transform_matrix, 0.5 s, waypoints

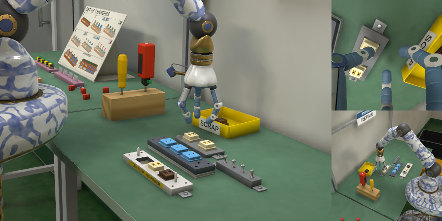R 461 -290 65, 0 1 -100, 91 -42 0, 46, tips 0 -31 147, 27 15 147, -27 15 147. Base. Camera -674 -937 467, 80 53 -28, 56 -83 3
matrix: 0.419 0.908 0.004 0.461 0.908 -0.419 0.005 -0.290 0.006 0.001 -1.000 0.065; gripper: 0.046; thumb: 0.000 -0.031 0.147; index: 0.027 0.015 0.147; middle: -0.027 0.015 0.147
base: 0.000 0.000 0.000

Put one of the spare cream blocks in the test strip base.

matrix: 0.428 0.904 -0.004 0.428 0.904 -0.427 0.013 -0.289 0.010 -0.009 -1.000 0.052; thumb: 0.000 -0.032 0.147; middle: -0.027 0.016 0.147
